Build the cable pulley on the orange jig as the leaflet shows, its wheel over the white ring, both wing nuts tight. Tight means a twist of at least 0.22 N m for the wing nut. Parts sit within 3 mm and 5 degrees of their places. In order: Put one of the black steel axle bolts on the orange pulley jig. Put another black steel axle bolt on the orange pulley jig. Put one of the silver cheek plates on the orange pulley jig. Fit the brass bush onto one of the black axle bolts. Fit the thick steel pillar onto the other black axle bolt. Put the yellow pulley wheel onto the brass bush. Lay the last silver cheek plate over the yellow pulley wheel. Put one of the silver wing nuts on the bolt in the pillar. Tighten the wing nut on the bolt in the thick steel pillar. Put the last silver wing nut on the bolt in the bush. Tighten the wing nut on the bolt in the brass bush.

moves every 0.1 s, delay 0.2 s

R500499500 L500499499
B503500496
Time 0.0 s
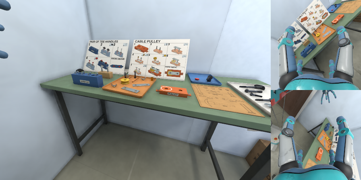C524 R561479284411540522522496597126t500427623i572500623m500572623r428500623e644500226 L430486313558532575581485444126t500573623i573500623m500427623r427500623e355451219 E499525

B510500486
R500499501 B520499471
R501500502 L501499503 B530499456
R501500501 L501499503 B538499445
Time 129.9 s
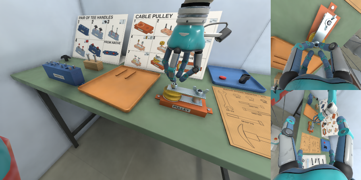C534 R582476238441540570576496565126t500427623i572500623m500572623r428500623e614497141 L530531317500600500579500439021t500517623i517500623m500483623r483500623e462463338 E535534

L499498500500444500500
L500498500501445500500
L500499499501445500500
L499499499500444500500
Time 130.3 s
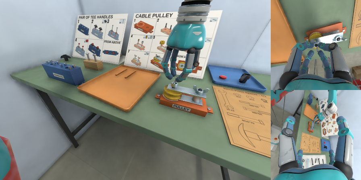C534 R582475237441540570576497565126t500427623i572500623m500572623r428500623e615497142 L530530317500600500598500517021t500517623i517500623m500483623r483500623e462461337 E535534

L500499499500444499500
L500499499500444499500e501495499
L499499499500445500500
L499498500500445500500
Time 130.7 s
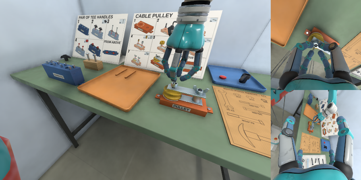C534 R582475238441540570576496565126t500427623i572500623m500572623r428500623e615496142 L530531317500600500554500584021t500517623i517500623m500483623r483500623e462461337 E535534

L500500500501448500500
L500508500501467500500
L500516499500492500500
L499513499499521500500
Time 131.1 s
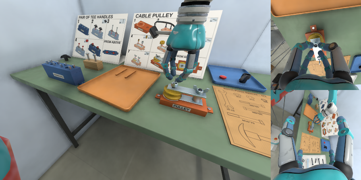C534 R582475237441540570576496565126t500427623i572500623m500572623r428500623e615496142 L530531317500600500480500598021t500517623i517500623m500483623r483500623e463459337 E535534

L499504500500543500500
L500498500500553500500
L499498499500556500500
L499499499500556500500
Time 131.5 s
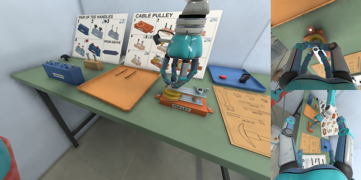C534 R582475237441540570576496565126t500427623i572500623m500572623r428500623e615496142 L530535317500600500519500598021t500517623i517500623m500482624r483500623e463462337 E535534

L499499500500555500500
L499498500500556500500e500500500
L499498500500556500500m500501499
L500499500500555500500
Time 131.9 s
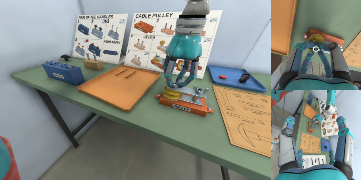C534 R582475237441540570576496565126t500427623i572500623m500572623r428500623e615496142 L530536317500600500585500553021t500518623i517500623m500482623r483500623e463463337 E535534

L500499499500555500500
L500498499500556500500
L499498500500556500500
L499499500500556500500t500499499e500498500
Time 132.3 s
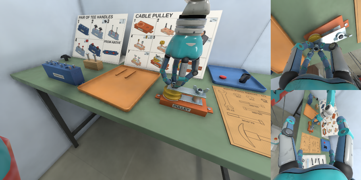C534 R582475237441540570576496565126t500427623i572500623m500572623r428500623e615496142 L530536317500600500599500484022t500518623i517500623m500483623r483500623e463464337 E535534

L500499500500556500500
L500498499500556500500
L500498499500556500500
L499498500500556500500m500501500
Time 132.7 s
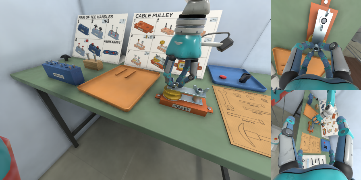C534 R582475237441540570576497565126t500427623i572500623m500572623r428500623e615496142 L530535317500600500545500411022t500518623i517500623m500483623r483500623e463463337 E535534

L499498500500556501500t500498500
L499498499500555501500
L500499499499555500500
L500499500499556500500t500498499
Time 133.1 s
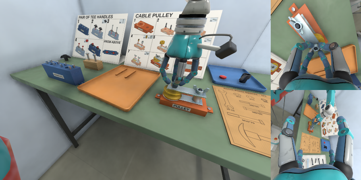C534 R582475237441540570576496565126t500427623i572500623m500572623r428500623e615496142 L530535317500600500465500406022t500518623i517500623m500483623r483500623e463464338 E535534

L499499500500556500500e500499500
L499499500500556500500
L500497500500552500500
L500489500500533500500
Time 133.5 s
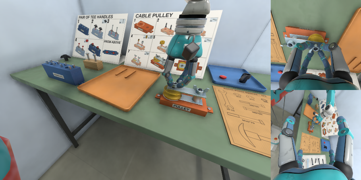C534 R582475237441540570576496565126t500427623i572500623m500572623r428500623e615496142 L530535317500600500407500463021t500517623i517500623m500482623r483500623e463465338 E535534

L499482499
L499485499
Lt500500499
Lt500501500
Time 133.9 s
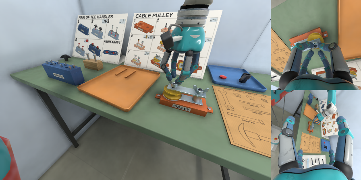C534 R582475237441540570576496565126t500427623i572500623m500572623r428500623e615496142 L530531317500600500400500501019t500516623i517500623m500483623r483500623e462463338 E535534

Lm500499500
L500499499500497500500t500501501
L500499499500477500500
L500499500500456500500
L500499500500447500500e501495500
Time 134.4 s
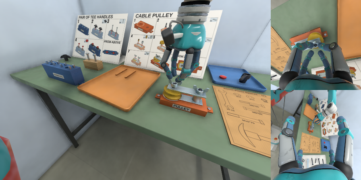C534 R582475237441540570576496565126t500427623i572500623m500572623r428500623e615496142 L530531317500600500400500499021t500517623i517500623m500483623r483500623e462462338 E535534

L499499499501445500500
L499498499501444500500
L500498499500444500500
L500498500500444499500
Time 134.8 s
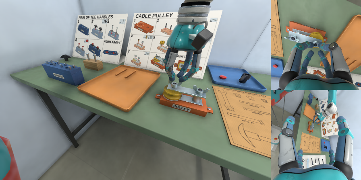C534 R582475238441540570576496565126t500427623i572500623m500572623r428500623e615496142 L530531317500600500426500433021t500517623i517500623m500482623r483500623e462461337 E535534

L500499500500444499500
L499499500500445500500
L499499499500445500500e501494499
L500498499501444500500
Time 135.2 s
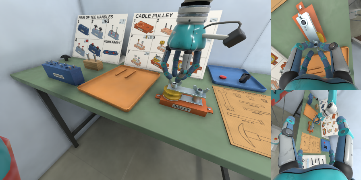C534 R582475237441540570576496565126t500427623i572500623m500572623r428500623e615496142 L530531317500600500499500400021t500517623i517500623m500482623r483500623e462461337 E535534

L500498499501444500500
L500499500500444500500
L499499500500445500500
L499499500500444500500
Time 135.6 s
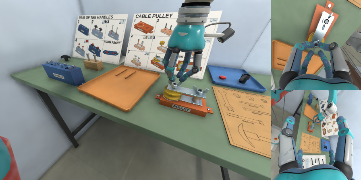C534 R582475238441540570576496565126t500427623i572500623m500572623r428500623e615497142 L530531317500600500573500432021t500517623i517500623m500482623r483500623e463459337 E535534

L500498499501444500500
L500498499501444500500
L500499499501445500500e501495499
L499499500500445500500
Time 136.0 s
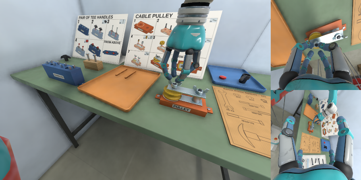C534 R582475238441540570576496565126t500427623i572500623m500572623r428500623e615497142 L530531317500600500600500508021t500517623i517500623m500482623r483500623e463458337 E535534

L499499500500444499500
L500499500501444499500
L500499499501445500500e503494498
L500498499500445500500
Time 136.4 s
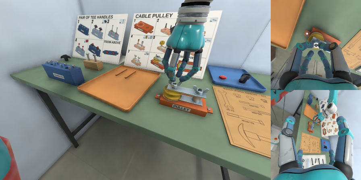C534 R582475237441540570576497565126t500427623i572500623m500572623r428500623e615497142 L530531317500600500561500579021t500517623i517500623m500482623r483500623e463457337 E535534

L500500499500448500500
L499509500500467500500
L499516499500492500500
L499512499500521500500
